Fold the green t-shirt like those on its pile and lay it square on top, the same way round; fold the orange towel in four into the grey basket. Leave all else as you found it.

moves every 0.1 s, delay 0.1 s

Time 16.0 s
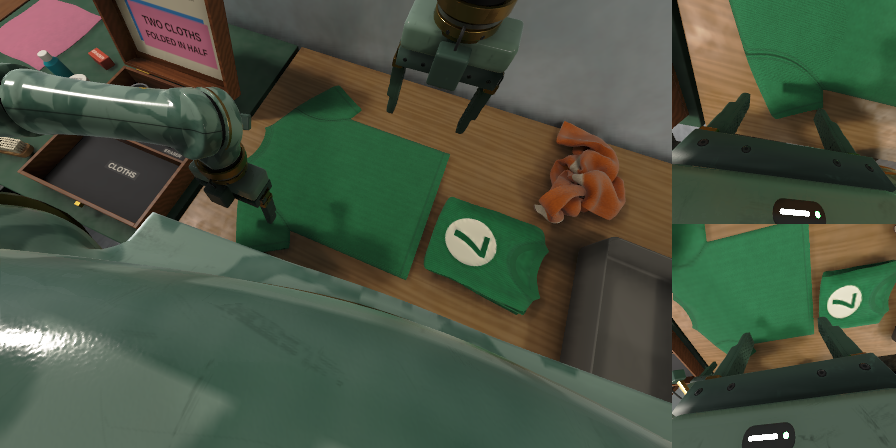C570 R532580315500600500593500463081e592509278 L458620301497600493592500460082e388555304 E520569

R500538467500501500491 L498507493500500500490
R499538467500502500500 L497507493
R498538467500502500491 L497507493500500500492
R498539467 L498507493
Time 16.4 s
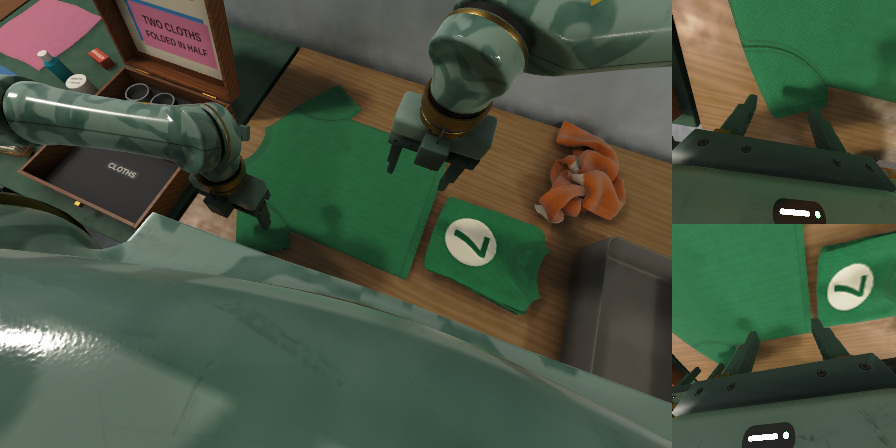C570 R532597301500600501592500461063e596518279 L457623298497600493592500460064e387556303 E520569

R498539468500501500491 L498506494500500501491
R497539469 L497506493
R496539469500500501493 L497507493499500500493
R496536471 L498506494
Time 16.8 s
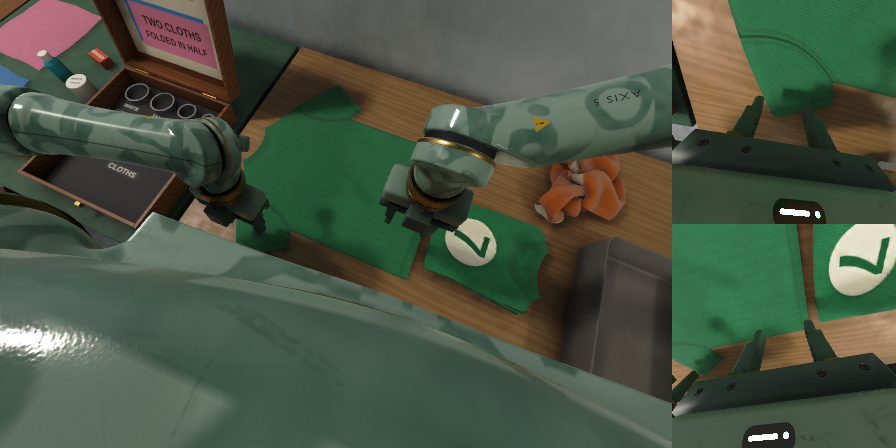C570 R531615288500600501592500460047e596529280 L456627295497600493592500460048e387557302 E520569

R496532474500500500497 L498505495500500500496
R497524480 L498504496
R498517486 L499503497
R498509493
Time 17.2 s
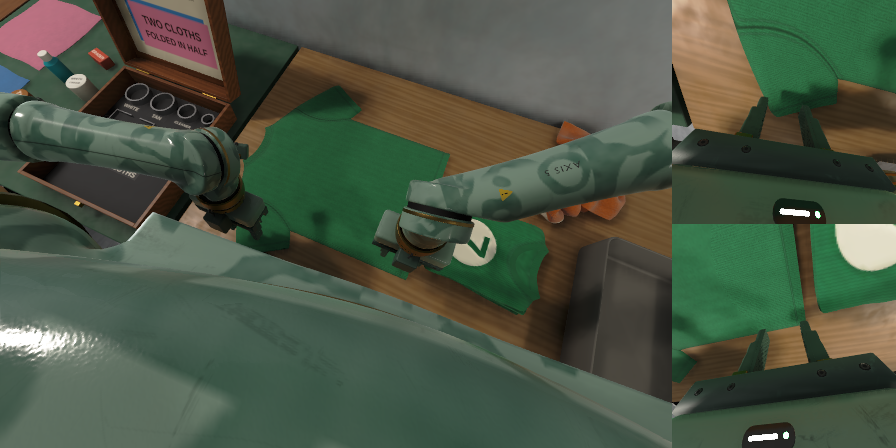C570 R530626279500600501591500460044e594538281 L456629294497600493592500460044e387558301 E520569

L500500499
hold
hold
R500506499499500500500 L500505494
R499513497 L500511489
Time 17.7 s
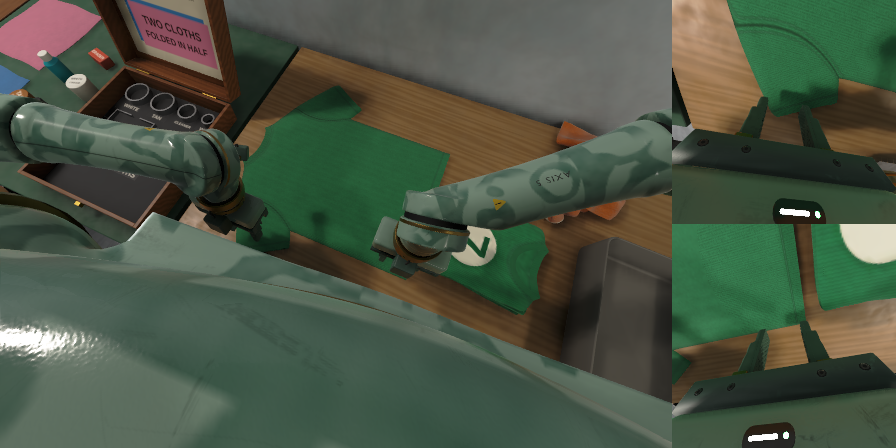C570 R529627278500600500591500460044e593540282 L456629294497600493592500460044e387559301 E520569

R498516497500499500500 L500513487501500499500
R498515497500499500500 L500511487
R499509498 L500506492
L500502497
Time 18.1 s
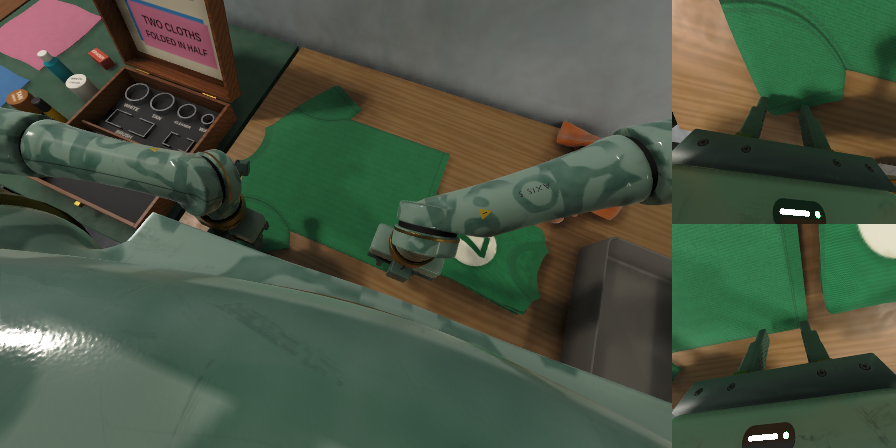C570 R529634277500600499592500460044e591544282 L456634288497600493592500460044e387562299 E520569

hold
hold
hold
R500501500 L500501500
R500502500 L500502500
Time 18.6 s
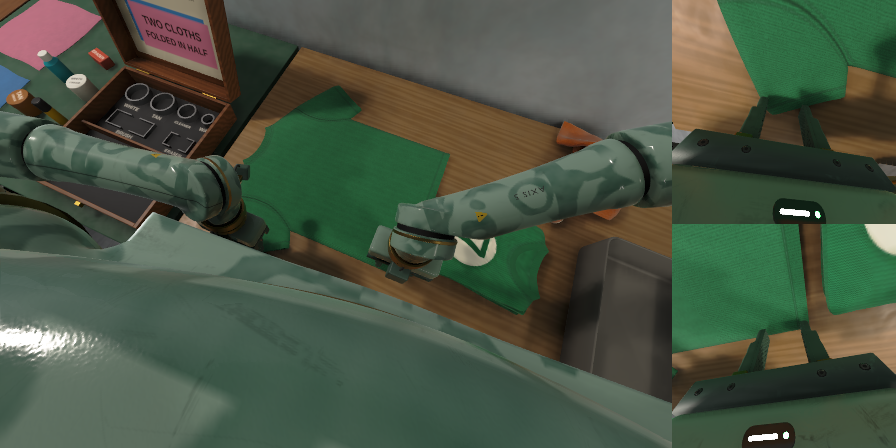C570 R529634277500600500592500460044e591544282 L456634288497600493592500460044e387562299 E520569

R500502500 L500502499
R500502500 L500502499
R500502499 L500502500
R500502499 L500502500
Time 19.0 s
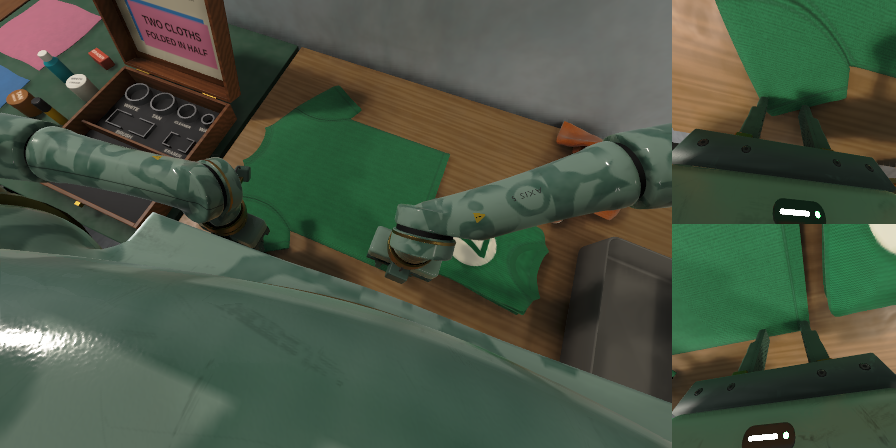C570 R529635277500600499592500460044e591545282 L456636288497600493592500460044e387563299 E520569

hold
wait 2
R500500500 L500500500
R500501500 L500501501
R500502500 L500502502
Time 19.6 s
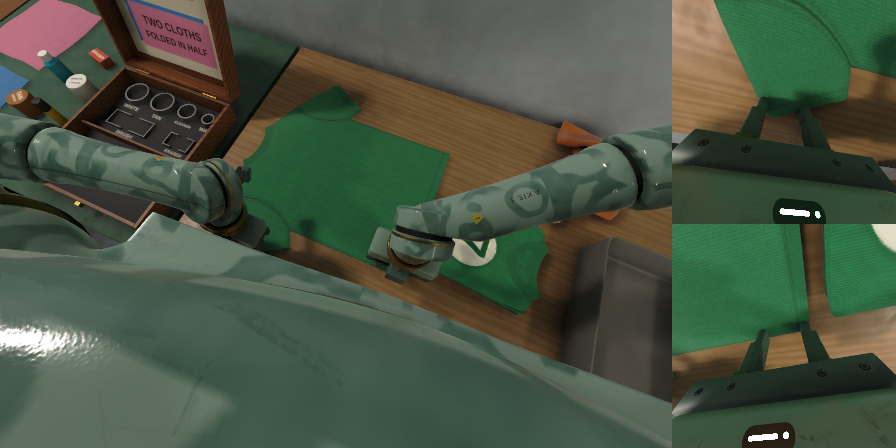C570 R529636277500600500592500460044e591545282 L456636288497600493592500460044e387563299 E520569

R500502500 L500502501
R500502500 L500502500
R500502499 L500502499
R500502499 L499502499
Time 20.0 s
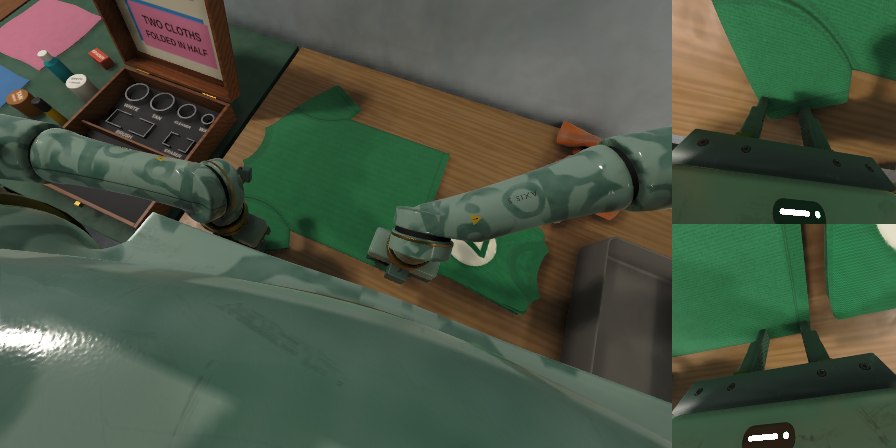C570 R529637277500600500592500460044e591546282 L456637289498600493592500460044e387563299 E520569

R500503499
R500503499
hold
hold
R500502499
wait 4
R500502500499500500492 L500503499500500501492
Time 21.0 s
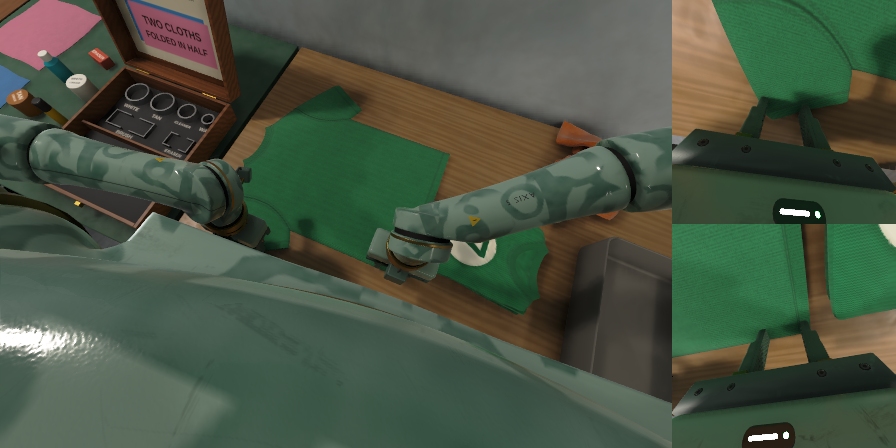C570 R529637277500600500592500460044e591546282 L456637289498600493592499460044e387563299 E520569

R499502500 L500502499
R498502500500500501490 L499502500500500501494
R498502500500500501496
R498502501500500500490 L499502500500500500494
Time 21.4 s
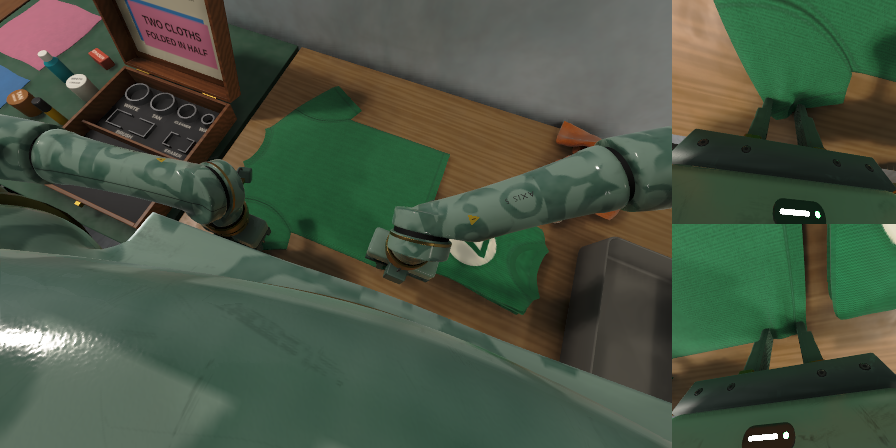C570 R528637278500600500592500461033e591546282 L456637288497600494592500460032e388563299 E520569

R497502501
R497502501500500500497 L499502500500499501495
R497502501
R498502501500500501493 L499502500500500500493
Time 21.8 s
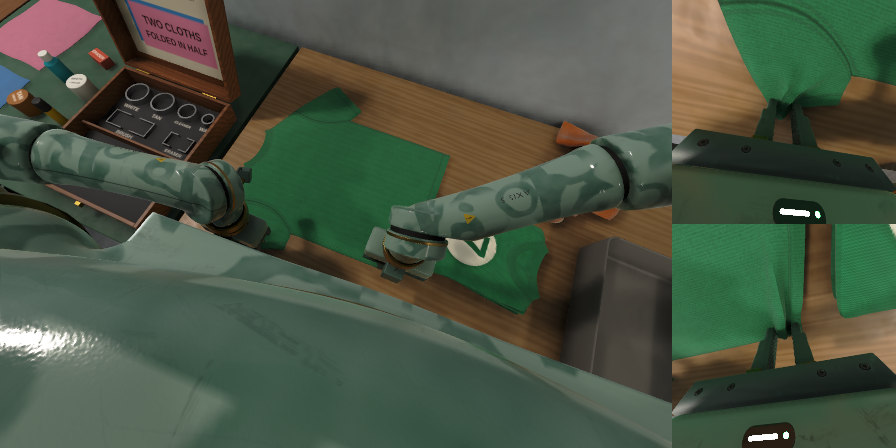C570 R527637278500600500592499461022e589547283 L456637288497600494592500460021e388563299 E520569

R497502501
R497502501500500500495 L499503500500500501495
R497502501
R497502501500500500497 L499502500500500500497
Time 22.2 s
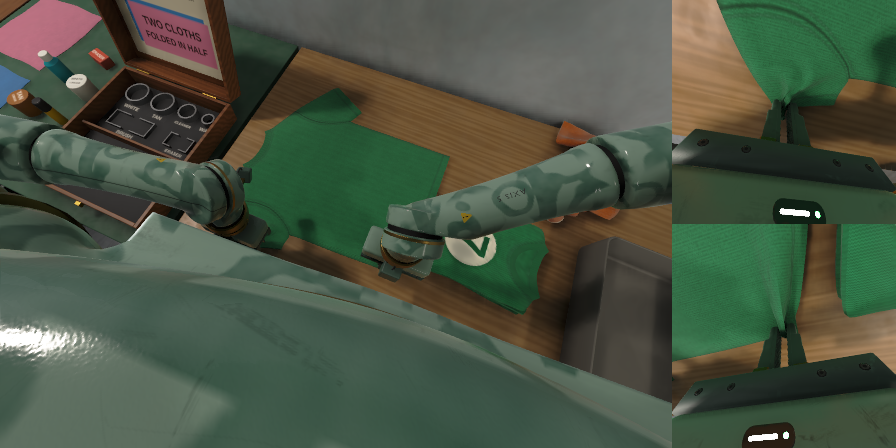C570 R526637278500600500592500461010e588547283 L456637288497600494592500460010e388563299 E520569

R497502501
R497502501
R497502501
R497502501
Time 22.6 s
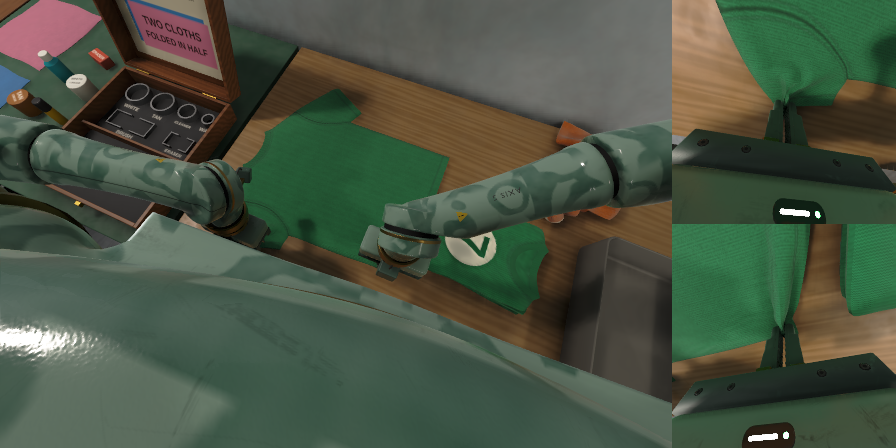C570 R525637279500600500592499460006e587547283 L456637288498600494592499460005e387563299 E520569

hold
hold
L499503500
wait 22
R499500501499500501500 L499499502499500501500
R500498502498500501500 L500495504498500502500
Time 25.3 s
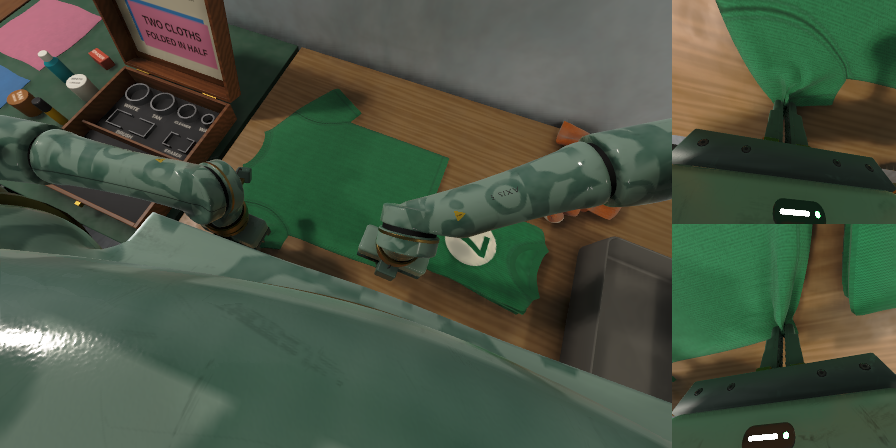C570 R525637279500600499592500461006e587547283 L456637289498600493592500460005e387563299 E520569

R501496502497500502500 L503490506497500502500
R501494502497500502495 L504485508496500502500
R502492503496501502500 L505483510496500502500
R502492504496501502500 L505482511496500502500
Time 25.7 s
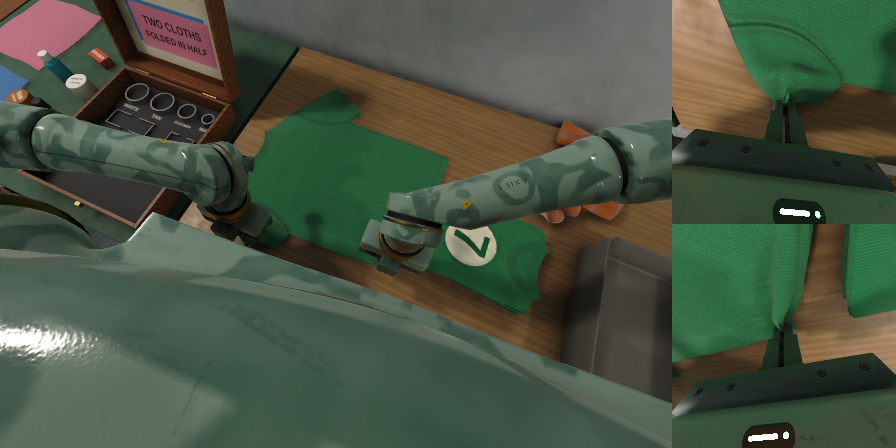C570 R525635280498600494592500460004e590545282 L457631292495599488592500460005e389561302 E520569

R502492504496500502500 L506483512495500502500
R502493504495500502500 L506484513495500502500
R502493505495500502500 L506485514496500502500
R502493506495500503500 L507486514496500502500
